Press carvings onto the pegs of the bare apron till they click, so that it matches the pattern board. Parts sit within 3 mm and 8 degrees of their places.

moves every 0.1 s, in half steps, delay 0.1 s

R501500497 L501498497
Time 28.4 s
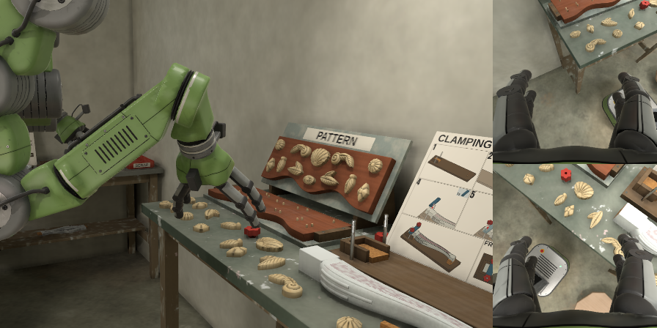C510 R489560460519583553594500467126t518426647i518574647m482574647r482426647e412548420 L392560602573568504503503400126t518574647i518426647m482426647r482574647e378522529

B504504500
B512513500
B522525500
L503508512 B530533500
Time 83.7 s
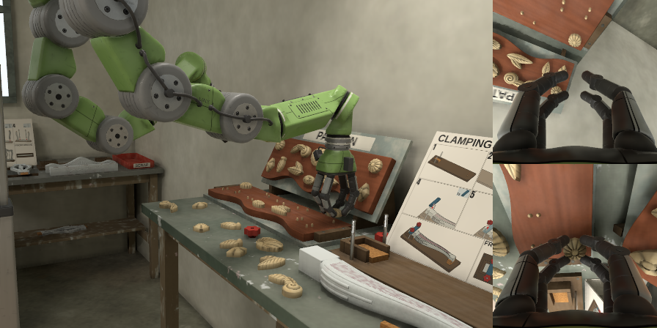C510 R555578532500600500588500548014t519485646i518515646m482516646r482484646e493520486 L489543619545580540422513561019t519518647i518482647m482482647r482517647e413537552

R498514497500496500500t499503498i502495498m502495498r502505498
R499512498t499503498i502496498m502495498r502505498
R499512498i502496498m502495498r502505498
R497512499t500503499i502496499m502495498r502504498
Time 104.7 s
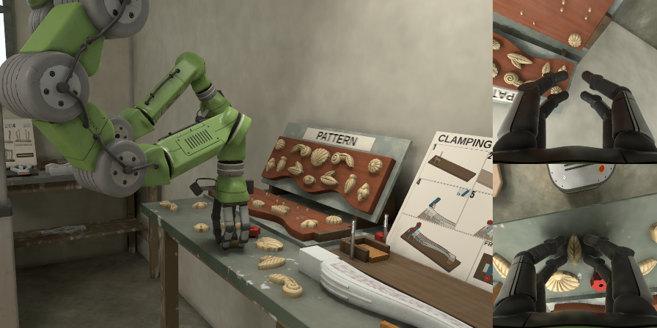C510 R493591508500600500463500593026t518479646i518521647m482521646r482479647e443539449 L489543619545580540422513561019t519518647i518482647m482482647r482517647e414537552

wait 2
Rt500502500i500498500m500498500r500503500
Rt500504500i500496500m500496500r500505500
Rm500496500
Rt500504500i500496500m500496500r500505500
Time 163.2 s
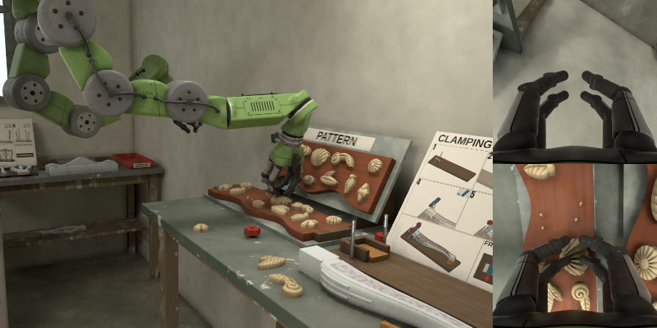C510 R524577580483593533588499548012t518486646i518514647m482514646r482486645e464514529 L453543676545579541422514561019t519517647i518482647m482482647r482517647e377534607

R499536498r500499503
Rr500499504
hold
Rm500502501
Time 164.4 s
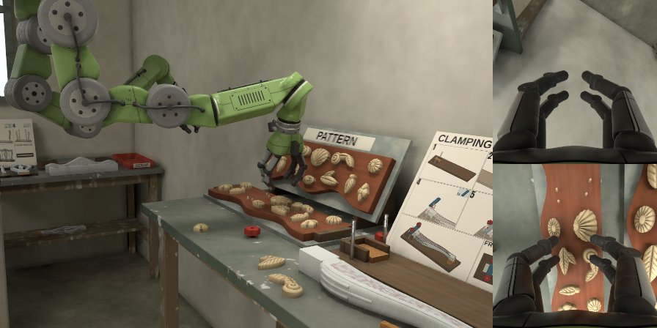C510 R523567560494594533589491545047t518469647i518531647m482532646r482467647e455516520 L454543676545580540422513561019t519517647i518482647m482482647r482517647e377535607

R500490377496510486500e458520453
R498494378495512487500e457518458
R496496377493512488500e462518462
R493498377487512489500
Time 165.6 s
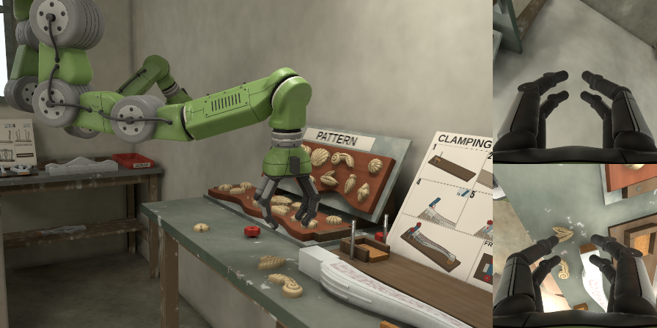C510 R522571480502600503597497526047t518468647i518532647m482532647r482468647e446522497 L454543676545580540422513561019t519517647i518482647m482482647r482517647e377535607

R496526382
R495538404497502499500
R496548430
R497548463
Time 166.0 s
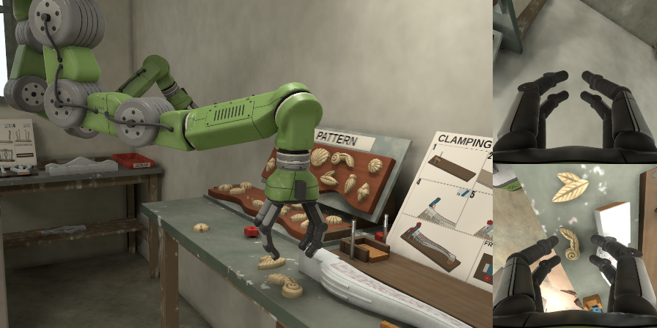C510 R522579458500600501597500523047t518468647i518532647m482532647r482468647e451523487 L454543676545580540422513561019t519517647i518482647m482482647r482517647e377535607

R497536488
R497518499
hold
hold
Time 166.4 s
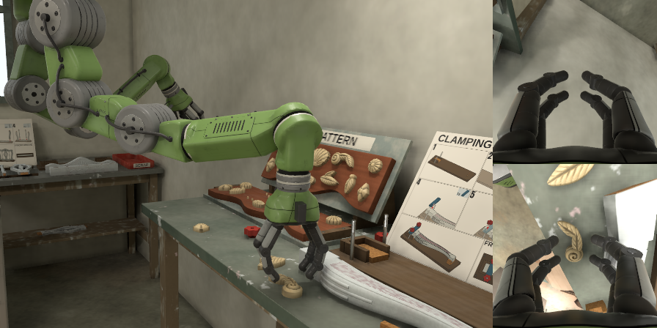C510 R522585455500600500597500523047t518468647i518532647m482532647r482468647e451526485 L454543676545580540422513561019t519517647i518482647m482482647r482517647e377535607

R497498499
hold
R499504498
R499506498
R497508499500502500500
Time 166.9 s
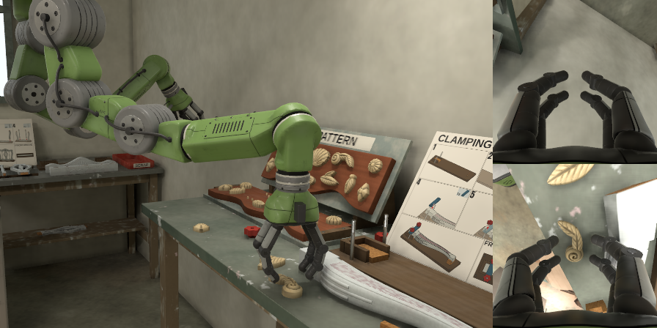C510 R522586454500600500597500524047t518468647i518532647m482532647r482468647e451526485 L454543676545580541422513561019t519517647i518482647m482482647r482517647e377535607

R497510499
R497510499
R497508499
R498508501
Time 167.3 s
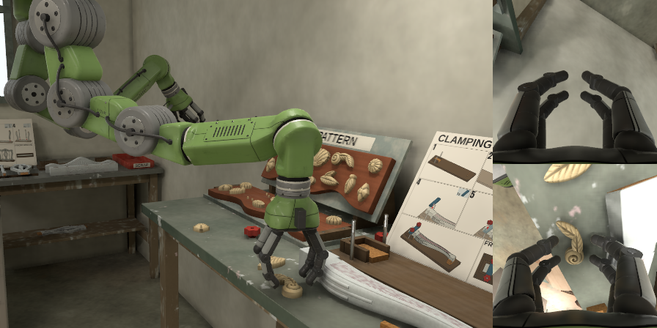C510 R522588454500600500597500523047t518468647i518532647m482532647r482468647e451527485 L454543676545580540422513561019t519517647i518482647m482482647r482517647e377535607

R498508501
R497508502
R497508502
hold
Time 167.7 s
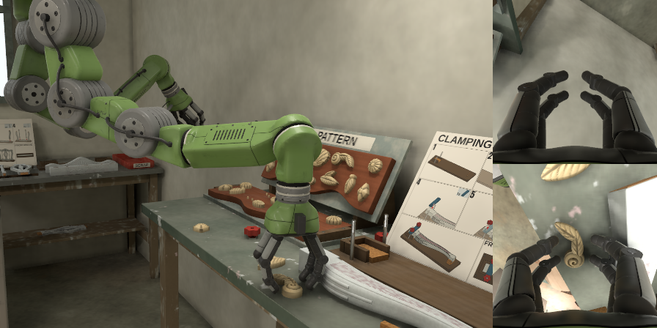C510 R522591454500600500597500523047t518468647i518532647m482532647r482468647e451528485 L454543676545580540422513561019t519517647i518482647m482482647r482517647e377535607

hold
hold
Rt500505500i500495500m500495500r500505500
hold
Rt500505500i500495500m500495500
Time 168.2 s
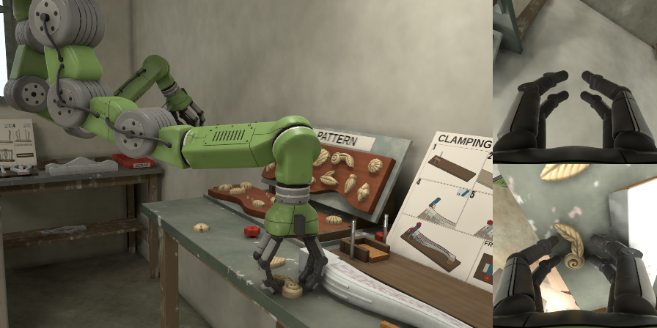C510 R522591454500600500597500523046t518469647i518531647m482531647r482468647e451528485 L454543676545580540422513561019t519517647i518482647m482482647r482517647e377535607

R497502499t500505500i500495500m500495500r500505500
Rt500505500i500495500m500495500r500505500
Rt500505500i500495500m500495500r500505500
Rt500505500i500495500m500495500r500505500
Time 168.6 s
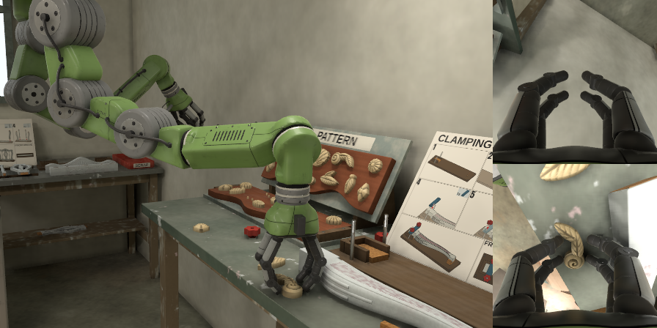C510 R522591454500600500597500523033t518476647i518526647m482525647r482473646e451528485 L454543676545580540422513561019t519517647i518482647m482482647r482517647e377535607

Rt500505500i500495500m500495500r500505500
Rt500505500i500495500m500499500r500500499
Rt500502500i500495500r500499500
Rt500499500i500495500
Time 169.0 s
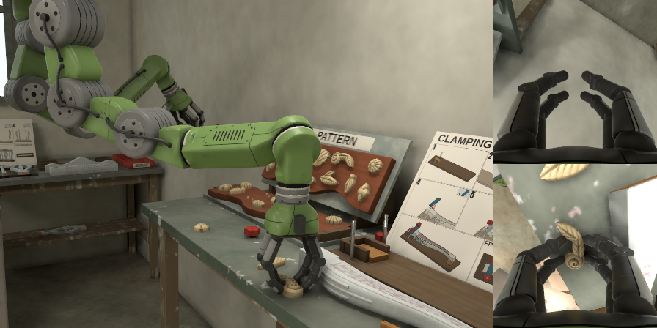C510 R522591454500600500597500523022t518482647i518520647m482524647r482475647e451528485 L454543676545580540422513561019t519517647i518482647m482482647r482517647e377535607

Rt500503499i500495499m500494499r500507499
Rt500509497i500488496m500486496r500515496
Rt500515494i500482492m500480492r500523492
R497488502i500481492m500480492r500523492
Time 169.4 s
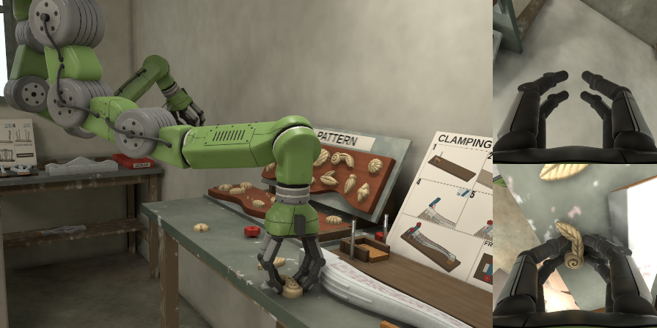C510 R522591454500600500597500523019t518483646i518518647m482522647r482475647e451528485 L454543676545580540422513561019t519517647i518482647m482482647r482517647e377535607

R498466504
R498440513t501510496r500521493
R496422528t501508497i500484494m500483494r500519494e500482512 Le501498502
R495426554t501510496i500482493m500481493r500521493
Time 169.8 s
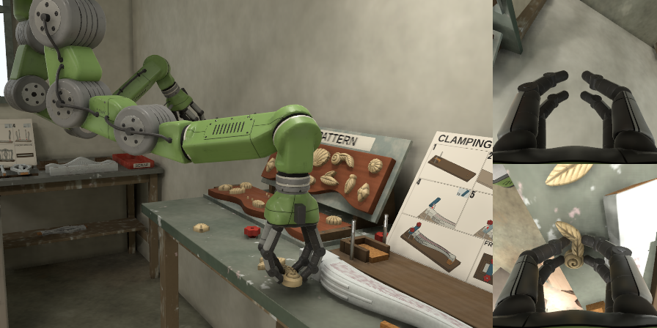C510 R522584455500600500597500523015t517486645i518517646m482521646r482475646e451526486 L454543676545580541422513561019t519517647i518482647m482482647r482517647e377535607

R493452587r500522493
R493474611501498502500
R495484619501496502500
R495488619501496502500
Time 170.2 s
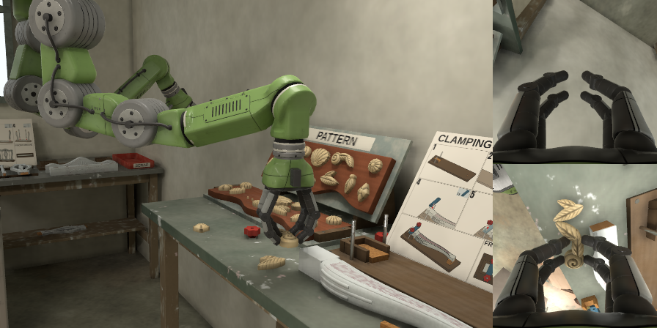C510 R521573472501600500597499523015t517486645i518517646m482521646r482475646e448524493 L454543676545580541422513561019t519517647i518482647m482482647r482517647e377535607

R494490617
R494490617501496502500
R493492618
R493494618503496501500
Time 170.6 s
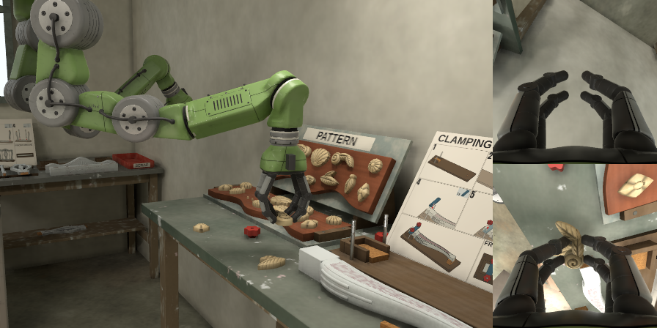C510 R521571498500600499597500526015t517486645i518517646m482521646r482475646e445522503 L454543676545580541422513561019t519517647i518482647m482482647r482517647e377535607

R493496618502496499500
R494496617502496499500
R494498617503496501500
R493500615503496501500
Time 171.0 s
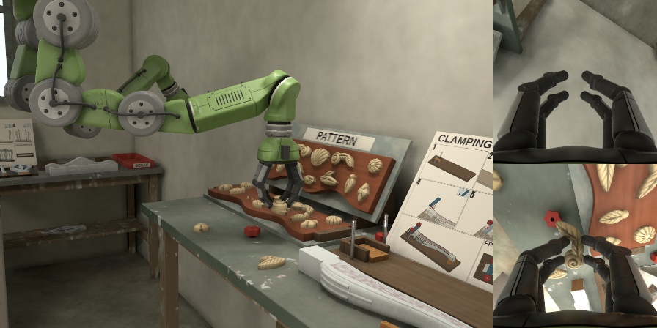C510 R520570524500600499596500529015t517486645i518517646m482521646r482475646e444520511 L454543676545580541422513561019t519517647i518482647m482482647r482517647e377535607

R493502615502496499500
R495504614502496499500
R493506615502496499500
R493506615502496499500
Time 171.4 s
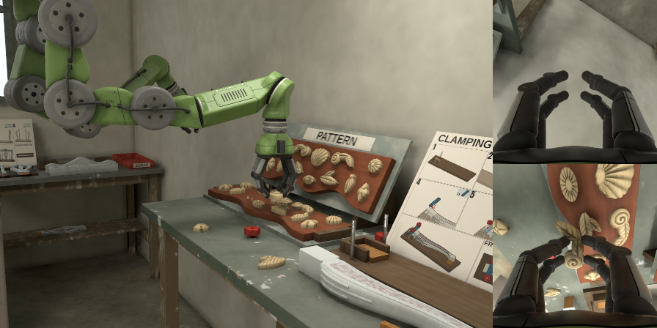C510 R519571549500600499595500531015t517486645i518517646m482521646r482475646e447517521 L454543676545580541422513561019t519517647i518482647m482482647r482517647e377535607

R495506614502496499500
R495508614
R495508614502498499500
R494508605
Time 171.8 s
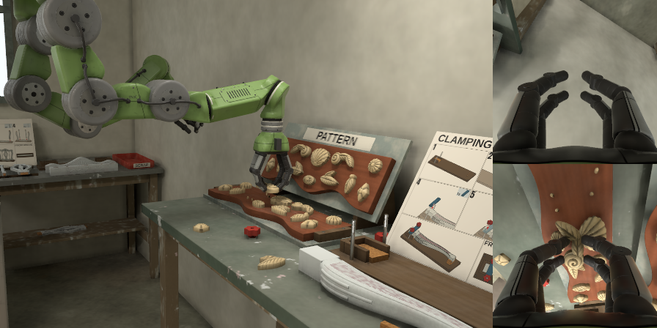C510 R518573575500600499594501534015t517486645i518517646m482521646r482475646e453514534 L454543676545580541422513561019t519517647i518482647m482482647r482517647e377535607

R495506594
R497508569
R498512540
R498512517
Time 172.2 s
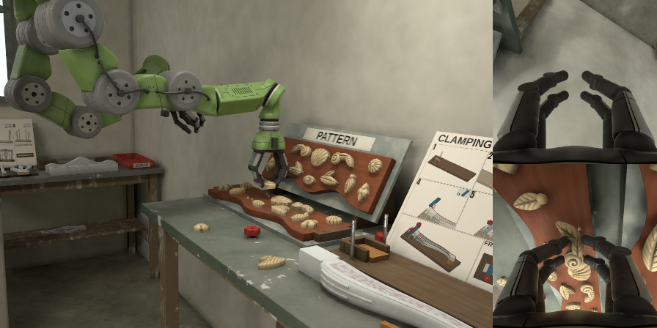C510 R517575596500600499594501534015t517486645i518517646m482521646r482475646e458508547 L454543676545580540422513561019t519517647i518482647m482482647r482517647e377535607

R499506503
R499502498t501505498i499488495m499487496r499516495
Ri499488495m499487496r499516495
Ri499488495m499487496r499518494
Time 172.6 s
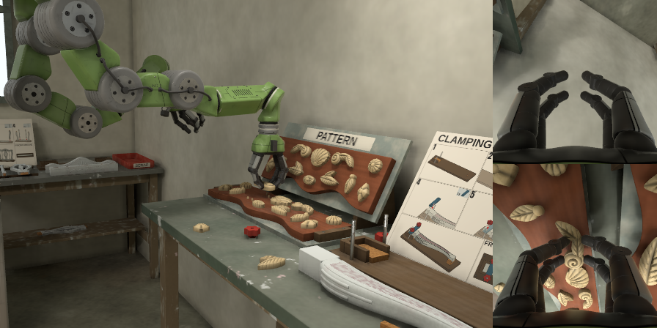C510 R517577598500600499594500534015t517486645i518517646m482521646r482475646e458508548 L454543676545580540422513561019t519517647i518482647m482482647r482517647e377535607

R499498498i499488495m499487496r499518494
Ri499488495m499487496r499518494
Ri499488495m499487496r499518494
Ri499488496m499487496r499518494
R500498496i499488496m499487496r499518494
Ri499488496m499487496r499518494
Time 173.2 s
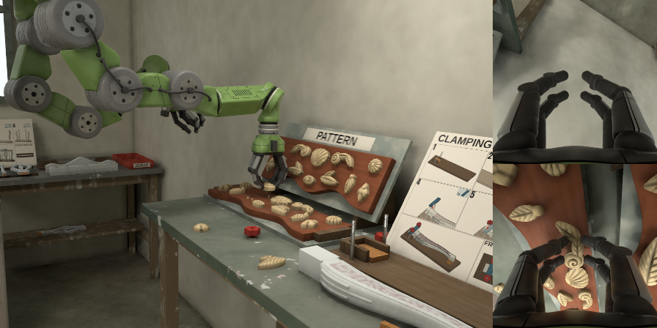C510 R517577598500600500594500534015t518485646i518517646m482521646r482475646e458508548 L454543676545580540422513561019t519517647i518482647m482482647r482517647e377535607

Ri499488495m499487496r499518494
Ri499488495m499487496r499518494
Ri499488495m498487496r499518494
R496500498i498488496m498487496r498518494
R496504498501496502500i498488496m498487496r498518494
R496508498501494502500i498488496m498487496r498518494
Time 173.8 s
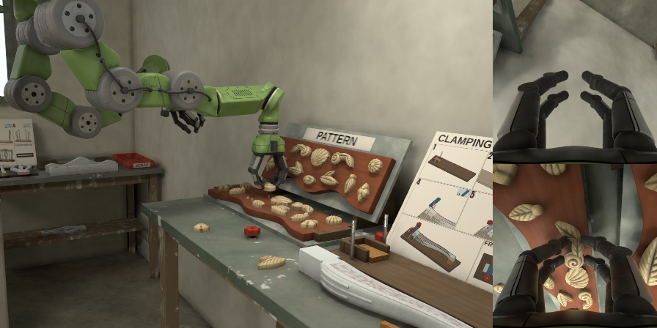C510 R517578598500600500594500535015t518485646i518517646m482521646r482475646e458508548 L454543676545580540422513561019t519517647i518482647m482482647r482517647e377535607

R498512497500494500500i498488495m498487496r498518494
R497516495502496499500t502505498i498488495m498487496r498518494
R498516497502498499500i498488495m498487496r498518494
R498516497i498488496m498487496r498518494
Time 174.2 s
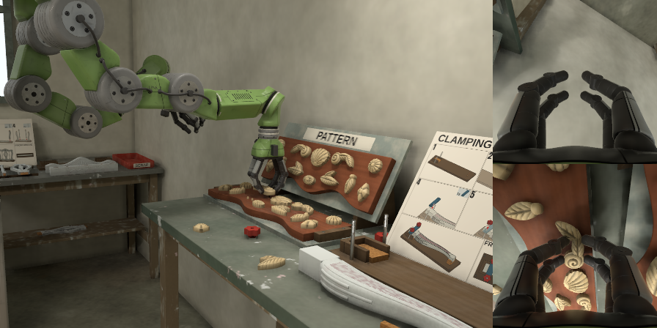C510 R517581598500600500592500538016t518485646i518517646m482521646r482475646e458510548 L454543676545580540422513561019t519517647i518482647m482482647r482517647e377535607

R497512499i498488496m498487496r498518494
R497512499t501506498i498487495m498486495r498519493
Rt501505498i498487495m498487496r498518494
R498506497t501507498i498485495m498485495r498518494
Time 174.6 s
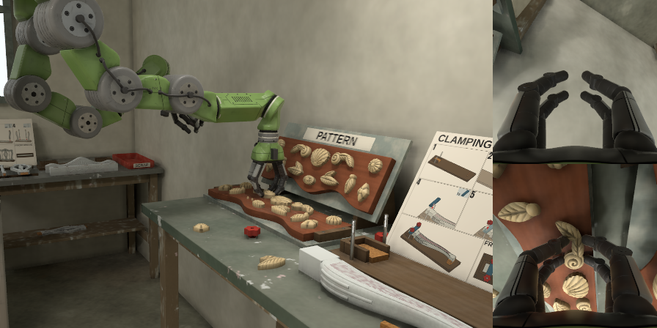C510 R517583598500600500592500538016t518485646i518517646m482521646r482475646e458511548 L454543676545580540422513561019t519517647i518482647m482482647r482517647e377535607

Rt501508497i498483494m498483494r498521493
Rt501509497i498482493m498481494r498522493
Rt501507498i499486495m499486496r499517495
R497504495t500502499i500495499m500495499r500506499
R499500494t500499500i500501500m500501500r500499500
R499500494t500498500i500501500m500501500r500499500
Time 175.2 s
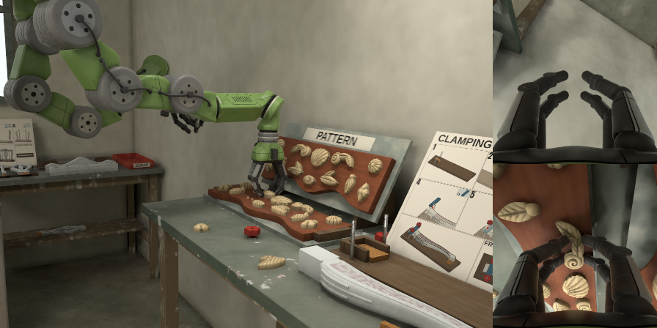C510 R517583598500600500592500538016t518486646i518517646m482521646r482475646e458511548 L454543676545580540422513561019t519517647i518482647m482482647r482517647e377535607

R500498493t500498500i500502500m500502500r500499500
R500494493t500497500i500502500m500502500r500498500
R500488493t500492500i500507500m500506500r500495500
R499476494t500489500i500509500m500507500r500491500
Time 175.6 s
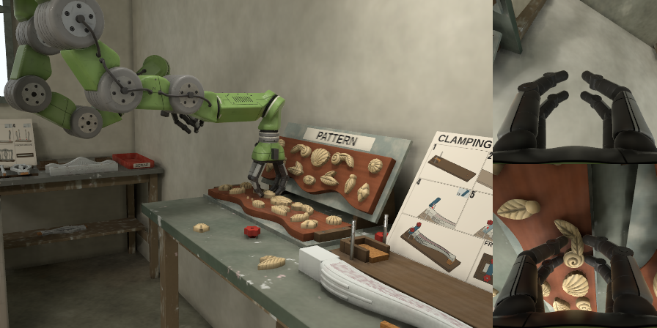C510 R517583597500600500592500539021t518483646i518520646m482523646r482473646e458511547 L454543676545580540422513561019t519517647i518482647m482482647r482517647e377535607

R498470497m500505500r500494500
R499480498t500494500m500502500r500498500
R499494498i500502500r500502500
Rr500504500
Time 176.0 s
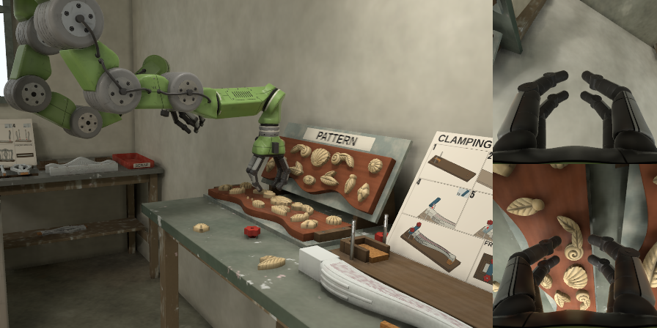C510 R517578597500600500592500538040t518472646i518528646m482529646r482466646e458509547 L454543676545580540422513561019t519517647i518482647m482482647r482517647e377535607

Rr500504500
Rt500502500i500497500m500498500r500502500
R496490498503500501500t500504500i500495500m500496500r500504500
R496484498504500502500m500496500r500504500
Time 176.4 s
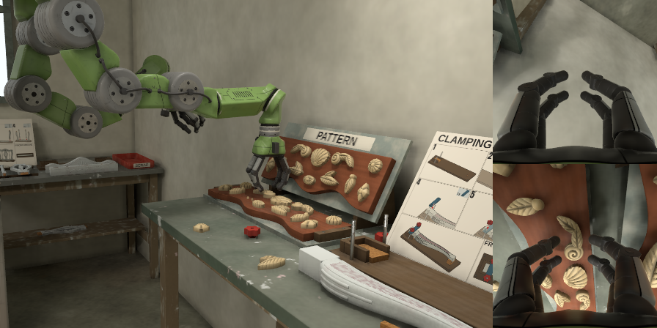C510 R517578597500600500592500538041t518471646i518528646m482529646r482470646e458509547 L454543676545580540422513561019t519517647i518482647m482482647r482517647e377535607

R498488497506500503500t500504500i500495500m500496500r500504500
R499494498509500504500t500503500i500495500m500496500r500504500
R497496499509500504500t500503500m500496500r500504500
R498494501512500505500t500503500i500495500m500496500r500504500
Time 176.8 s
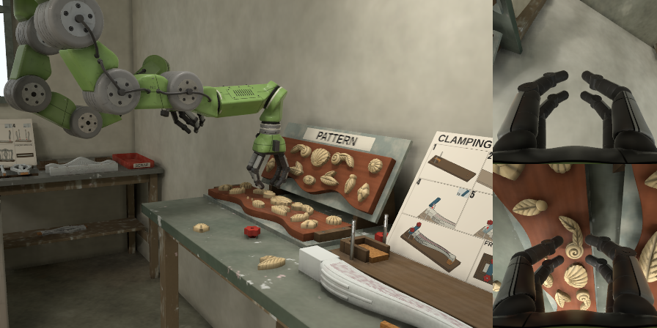C510 R517576597498600505592500539030t518476646i518522646m482524646r482474646e458509545 L454543676545580540422513561019t519517647i518482647m482482647r482517647e377535607

R497498499513500506500t500503500i500495500m500496500r500504500
R498498497515500505500t500503500m500496500r500504500
R499496498516500507500t500503500i500495500m500496500r500504500
R496496498516500507500t500503500i500495500m500496500r500504500
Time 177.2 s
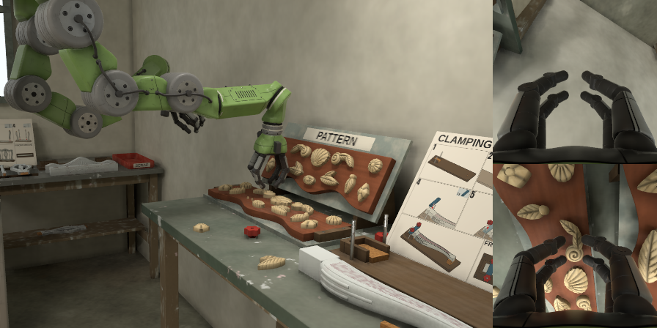C510 R517576598494599514592500539021t518480646i518517646m482520646r482478646e458510542 L454543676545580540422513561019t519517647i518482647m482482647r482517647e377535607

R497498499516500507500t500503500m500496500r500504500
R497498499515500505500t500503501i500495500m500496500r500504500
R499496498515500505500t500503501i500495500m500496500r500504500
R499496498513500506500t500504500i500495500m500496500r500504500
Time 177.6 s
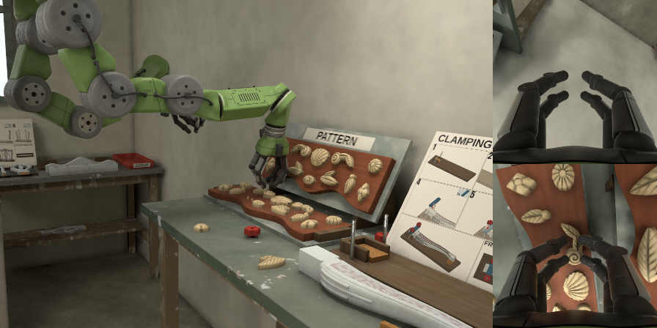C510 R517575598489596527592500539012t518484646i518511647m482515646r482483646e459512538 L454543676545580540422513561019t519517647i518482647m482482647r482517647e377535607

R498502497510500506500t500505500i500495500m500496500r500504500
R496508498509500504500t500505500i500495500m500496500r500504500
R497514499t500504500m500496500r500504500
R497518499t500505500m500496500r500504500
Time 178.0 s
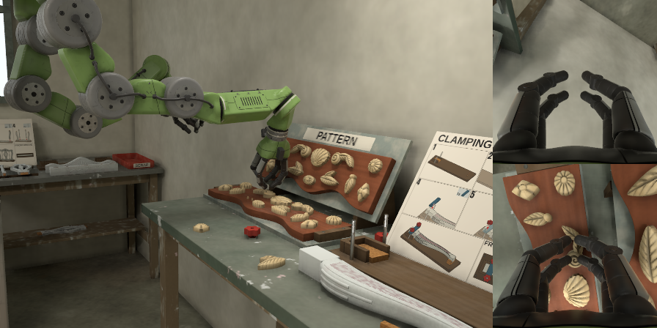C510 R516576598486593533592500539002t518489647i518506647m482511646r482487646e460513537 L454543676545580540422513561019t519517647i518482647m482482647r482517647e377535607

R499520498t500505500m500496500r500504500
R496524498t500505500m500496500r500505500
R496530498m500496500r500505500
R496534498
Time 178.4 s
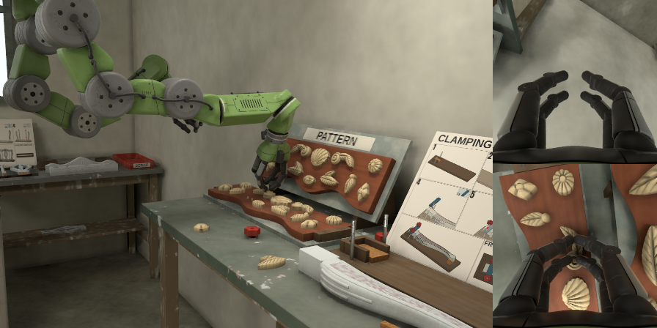C510 R517577598486593534592499538000t518493647i518506647m482508647r482488647e460513537 L453543676545579541422513561019t519517647i518482647m482482647r482517647e377535607

R496534498
hold
hold
R495498491t501495499i500505499m500505500r500501500
